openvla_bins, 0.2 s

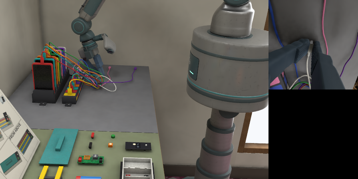R -158 -72 1449, 31 88 37, 90 -15 -42, 10. Base. Camera 539, 4 -91 -40

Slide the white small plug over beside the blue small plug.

128 127 129 128 128 128 26 128 128 128
